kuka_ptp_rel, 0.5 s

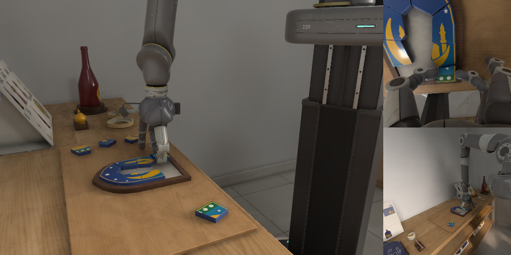R joints 45 59 -3 112 13 9 56, 367 -349 35, 1 -4 -100, -50 -87 3, 34, tips 0 -30 158, 30 94 176, 0 27 160, -30 95 176. Torso joints 901. Camera 904 282 387, -70 -64 -31, -68 74 -1

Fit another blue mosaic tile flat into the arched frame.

PTP_REL {A1 0.21, A2 0.75, A3 0.12, A4 -0.47, A5 0.10, A6 -0.34, A7 -0.05}
GRIP(19.9)
